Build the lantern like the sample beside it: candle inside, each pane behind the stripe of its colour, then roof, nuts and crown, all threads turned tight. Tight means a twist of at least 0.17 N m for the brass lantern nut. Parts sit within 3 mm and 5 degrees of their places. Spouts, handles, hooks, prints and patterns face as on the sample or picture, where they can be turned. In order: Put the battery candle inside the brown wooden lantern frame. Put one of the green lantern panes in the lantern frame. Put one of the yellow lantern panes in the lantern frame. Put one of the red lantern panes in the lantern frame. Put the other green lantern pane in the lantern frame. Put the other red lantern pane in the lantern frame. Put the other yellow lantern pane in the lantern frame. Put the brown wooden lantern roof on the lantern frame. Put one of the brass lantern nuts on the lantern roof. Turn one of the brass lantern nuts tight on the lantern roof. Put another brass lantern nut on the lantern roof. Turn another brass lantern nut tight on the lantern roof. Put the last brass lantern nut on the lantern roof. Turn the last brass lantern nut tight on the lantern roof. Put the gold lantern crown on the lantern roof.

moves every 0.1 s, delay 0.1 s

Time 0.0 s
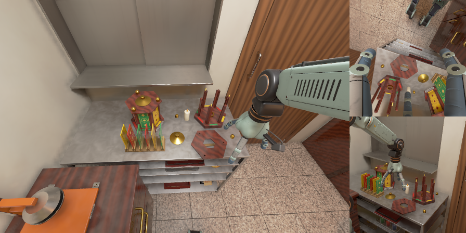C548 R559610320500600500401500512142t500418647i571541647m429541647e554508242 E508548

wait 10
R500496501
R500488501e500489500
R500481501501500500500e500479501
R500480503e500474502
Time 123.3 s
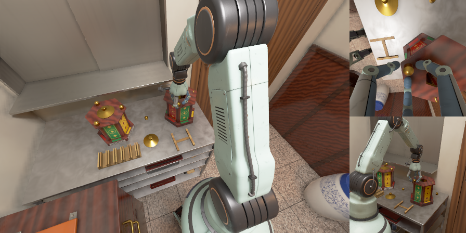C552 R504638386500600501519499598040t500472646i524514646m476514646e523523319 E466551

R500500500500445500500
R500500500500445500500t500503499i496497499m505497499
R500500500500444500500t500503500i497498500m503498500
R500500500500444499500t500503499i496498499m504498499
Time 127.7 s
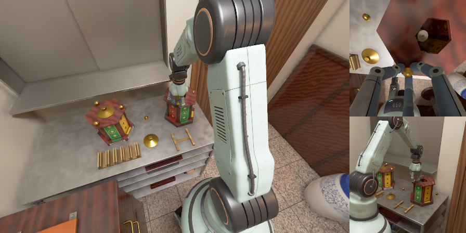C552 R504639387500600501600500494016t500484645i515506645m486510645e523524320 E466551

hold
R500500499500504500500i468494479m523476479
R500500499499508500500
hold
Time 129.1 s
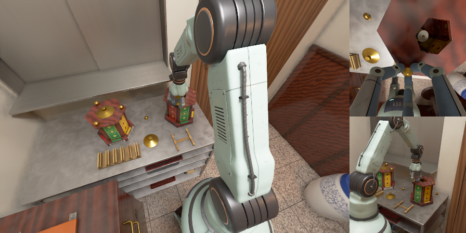C552 R504639386500600500600500494017t500484645i514507645m485509646e523524319 E466551

R498495492
R498495491
R498495491500501500500
R498495492
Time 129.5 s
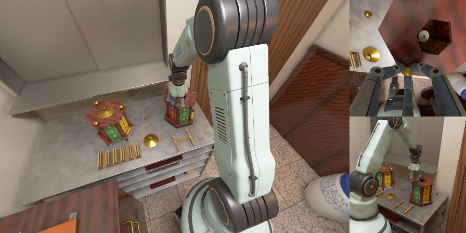C552 R503639384500600500600500494017t500484645i514508645m485509646e523523318 E466551

R498495492
R498495492
hold
hold
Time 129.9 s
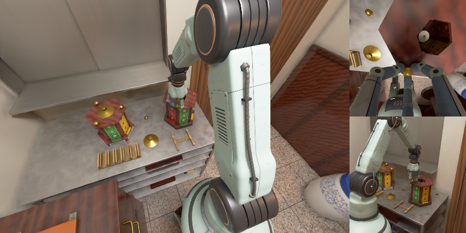C552 R503639382500600500600500494017t500484645i514508645m485509646e523522316 E466551

hold
hold
hold
hold
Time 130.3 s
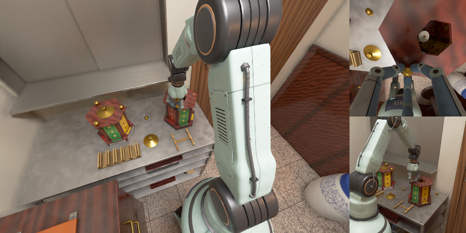C552 R503639382500600500600500494017t500484645i513508645m484508646e523522316 E466551

hold
hold
Rt501521488i468496479
R500496500
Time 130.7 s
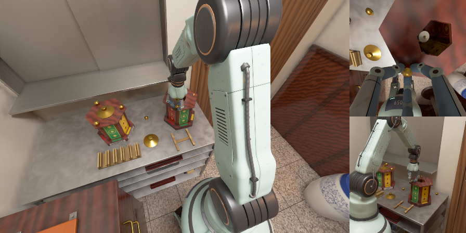C552 R503639382500600500600500494017t500484645i513508645m484508646e523522316 E466551

hold
hold
hold
R500497500
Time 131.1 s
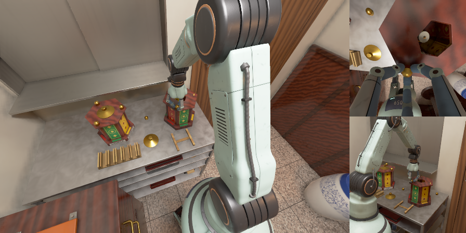C552 R502639382500600500600500494017t500484645i512508645m483508646e523522317 E466551

R500498500
R500499500i470495480m527477477
R501500500
R501500500
Rt500516492i478492486m523484485
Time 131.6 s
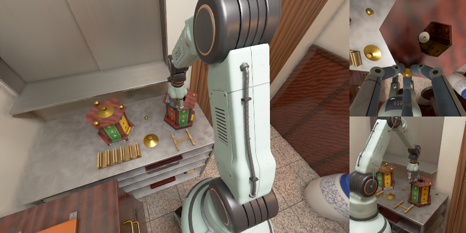C552 R502639382500600500600500494017t500484645i511509645m482507646e523522317 E466551

Rt500506497i492499496m508493496
Rt500499500i501501500m499500500
Rt500497500i502502500m497501500
R500500500t500496500i503503500m496502500
Rt500491500i510506501m493505500
Ri510504501m495504500
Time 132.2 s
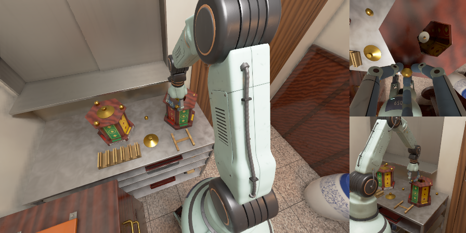C552 R502639382500600500600500494024t500480646i514510645m480509646e523522317 E466551

Rm498503500
Rt500498501
hold
R500498500
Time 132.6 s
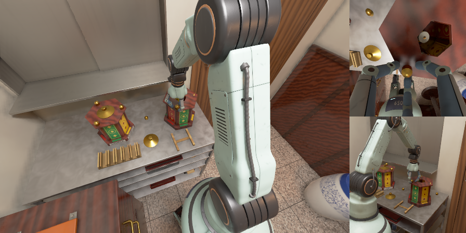C552 R502639382500600500600500494039t500472646i524514646m476513647e523522317 E466551

R501489502500499500500
R502479505500495499500i500500501
R507476516500485498500
R511478529500475498500
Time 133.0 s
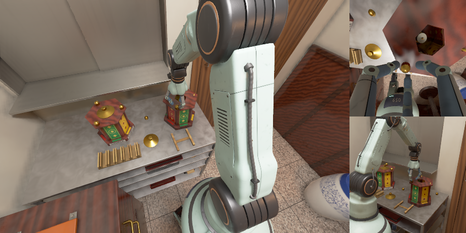C552 R503633384501600500600499500040t500472647i524514647m476514647e524521315 E466551

R513485539500468499500
R513493542500465500500
R512498544500463501500
R511501543501464502500
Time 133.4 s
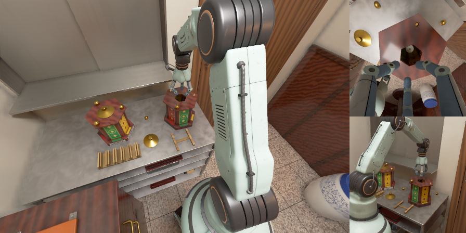C552 R508627400502600501589498546040t500472647i524514647m476514647e525525322 E466551

R511504544501463503500
R510506544501463503500
R510509543502462502500
R510511542503461501500
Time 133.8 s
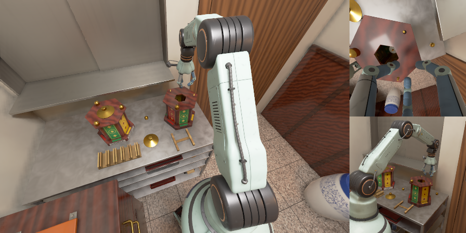C552 R513629420497600501550501586040t500472647i524514647m476514647e527537336 E466551

R509514540503460500500
R509518538504459500500
R507522532505459499500
R505523526505460498500
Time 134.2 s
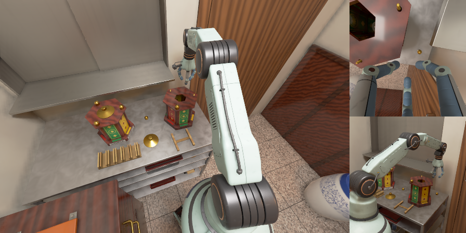C552 R517636437496600503492497600040t500472647i524514647m476514647e529554349 E466551

R502523520505460498500
R500525516505459498500
R499525512505460498500
R497525510504460498500
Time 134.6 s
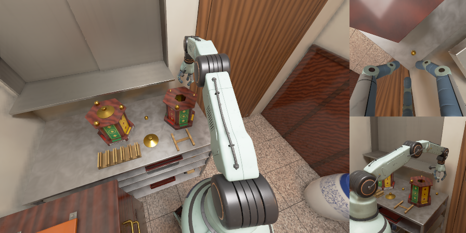C552 R517647445495600507437492577040t500472647i524514647m476514647e530567355 E466551

R496524508505459497500
R496525507505459497500
R495525506505459497500
R495525505505460497500
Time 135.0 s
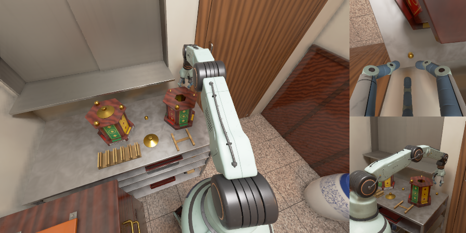C552 R516658449494599511404492526040t500472647i524514647m476514647e529574358 E466551

R495524505505460496500
R495525504506460496500
R495525505506460496500
R495524504505462495500
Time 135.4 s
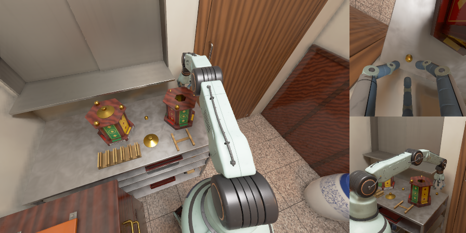C552 R513669450492599514406497466040t500472647i524514647m476514647e529580359 E466551

R496520504505467496500
R497517503504473497500
R498510503503483498500
R498506501502491498500
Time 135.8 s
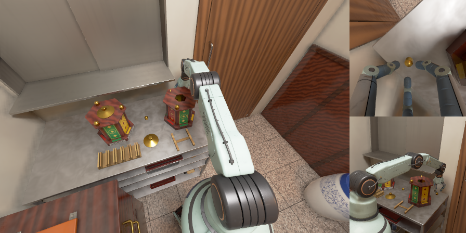C552 R512677452491598516430505428040t500472647i524514647m476514647e528587360 E466551

R499501500501496499500
R500500500
hold
hold
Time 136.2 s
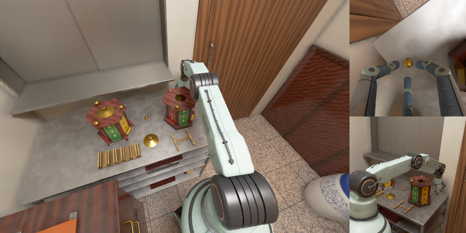C552 R511678452491598517435507425040t500472647i524514647m476514647e528587360 E466551

hold
R499508500t500501500i498499500m501500500
R498516500t500507500i494496500m505497500
R497519501t500506500i497498500m504498500
R498516502t500506498i493495497m507496498
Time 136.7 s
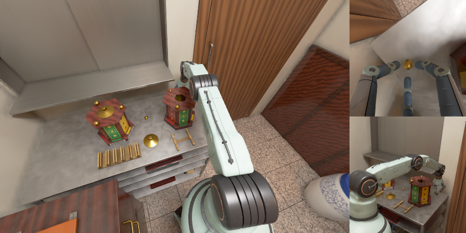C552 R511680452491598517435507425038t500473647i523514647m476513647e528590360 E466551

R499510502t500505500i495497500m504498500
R500503501t500504500i496498500m504498500
Rt500504501i497499501m503499501
R500501500t500503499i497498499m503498499
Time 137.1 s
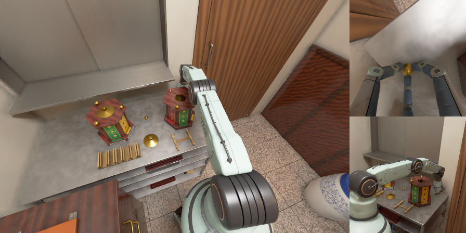C552 R510685453491598517435507425023t500481647i516509646m482510646e528595361 E466551

Rt500508496i489493494m511494494
Rt500514492i482489489m518490489
Rt500515492i481489488m519489488
Rm518489489
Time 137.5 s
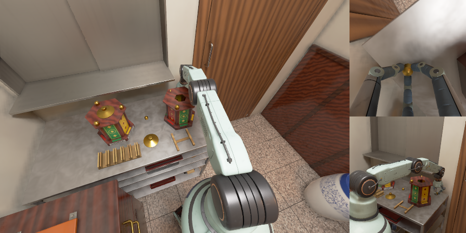C552 R510686453491598517435507425019t500483646i515508646m484509646e528595361 E466551

R500498500i481491489
R500490500
R500480500
R500466500
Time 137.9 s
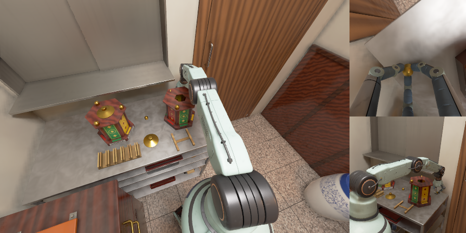C552 R510683453491598517435507425018t500483646i515507646m484509645e528594361 E466551

R500454500
R500446499
R501446498
R502446496499499500500
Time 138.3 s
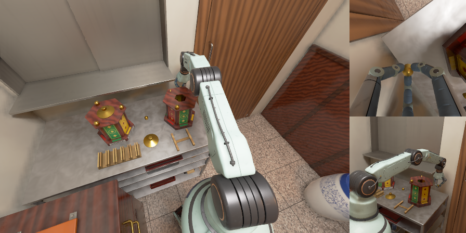C552 R510666453491598518434507425018t500483646i515507646m484509645e528581359 E466551

R503447492499497499500
R506452482498493498500
R510458471497489497500i480492489
R514467461496486496500
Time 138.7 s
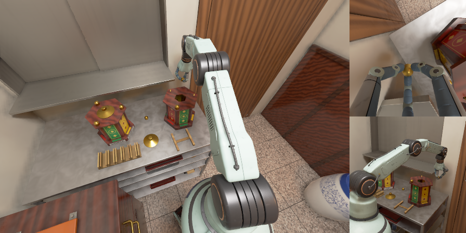C552 R513641447492598515440507420018t500483646i515508646m484509645e529565354 E466551

R516478454496483495500
R517487451495481495500
R518492450494481495500
R518494451494482495500
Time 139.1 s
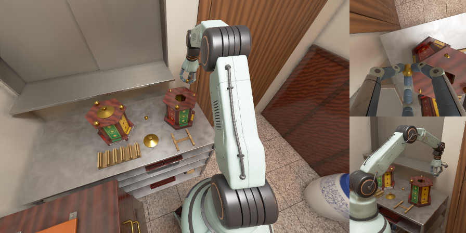C552 R520632427495600508463506407018t500483646i514508646m484509645e531543342 E466551

R517495453495482496500
R512499464495486497500
R508503477496491498500
R504504490t500510495i484493491m515491492
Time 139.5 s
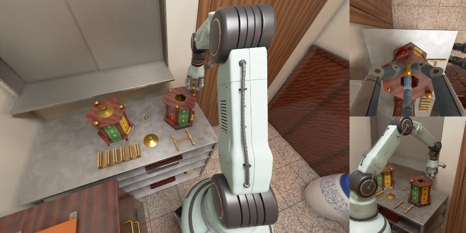C552 R526630410500600501485501401018t500483645i514508646m484509645e532531331 E466551

Rt500511494i483493490m516490491
hold
hold
R500501500
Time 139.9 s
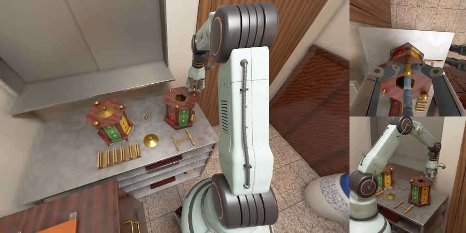C552 R527631408500600500487500401018t500483645i514508645m484509645e533530330 E466551

R501503500
R501505500
R501505500
R501505500
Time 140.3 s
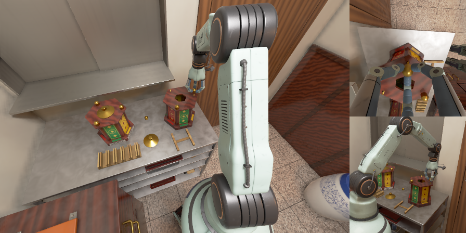C552 R527632408500600500487500401018t500483645i514508645m484509645e533530330 E466551

R501504501
R501504501
R501505500
R500505500
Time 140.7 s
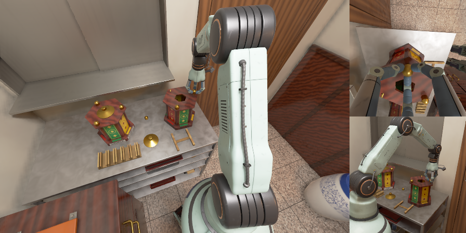C552 R528635408500600500487500401018t500483645i514508645m484509645e533531331 E466551

R500504500
R500504500
R500505500
R500505500
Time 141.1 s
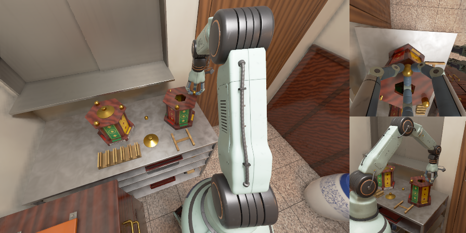C552 R528637408500600500487500401018t500483645i514508645m484509645e533532332 E466551

R500505500
R500504500
Rt500507497i486494493m512494494
Rt500509497i485493492m514492493
Rt500510496i483492490m516491491
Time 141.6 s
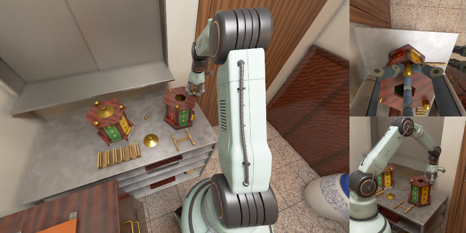C552 R528638408500600500487500401018t500483645i514509646m484509645e533532333 E466551

Rt500512494i481491488m518490489
R499501500499506500500t500511495i482491489m517491490
R499501500499519500500i483492490m516491492
R500501500500533500500t500510496m515491492
R500501500500546500500t500509496i483494490m514491492
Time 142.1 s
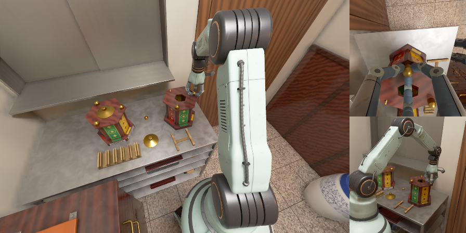C552 R528638408500600500475500403018t500484645i515508646m485510645e533532333 E466551

R500501500500553500500
R500501500500555500500
R500501500499556500500
R500501499499555500500
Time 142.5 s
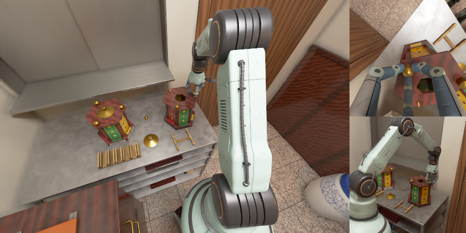C552 R528638408500600500411500455018t500484645i515508645m485510645e533532332 E466551

R500501499500556500500
R500501500500555500500
R500500500499554500500t500508497i483494491m513491493
R500500500499554500500
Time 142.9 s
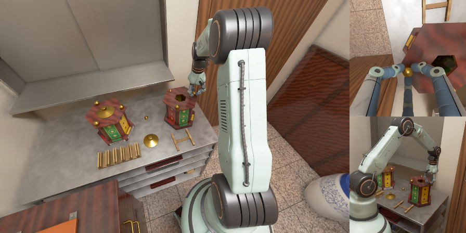C552 R528638408500600500407500537018t500484645i515508645m485510645e533532332 E466551

R500501499500555500500
R500501499500556500500
R500501499500555500500
R500501500500555500500
